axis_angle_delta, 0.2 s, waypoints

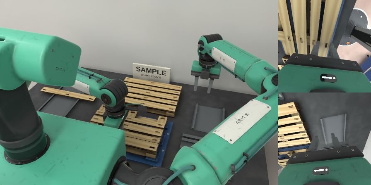R 701 -299 128, 0 0 -100, 0 -100 0, 45. L 391 -28 66, 0 0 -100, -100 0 0, 35. Base. Camera -162 -291 731, 76 24 -60, 30 -96 -1

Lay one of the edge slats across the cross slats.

right rotation: -1.00 0.08 0.05 0.1
left position: 0.0 0.0 -0.2; rotation: -0.98 0.16 0.07 0.1; gripper: 0.0
base: 0.0 0.0 0.0
